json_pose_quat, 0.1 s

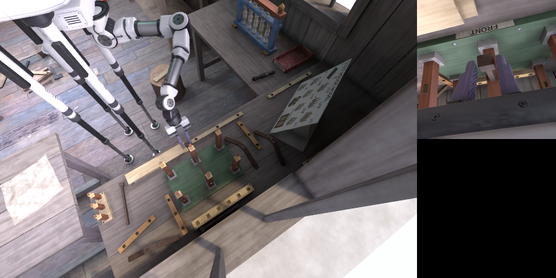R 502 -520 112, 19 -52 -83, 94 35 -1, 28. Base. Camera 586 -932 956, 3 43 -90, 98 -19 -6
{"arm": {"position": [0.502, -0.520, 0.112], "rotation": [0.237, 0.544, 0.787, -0.167], "gripper": 0.028}, "base": [0.000, 0.000, 0.000]}

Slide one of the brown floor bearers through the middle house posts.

{"arm": {"rotation": [0.237, 0.544, 0.787, -0.166], "gripper": 0.036}}
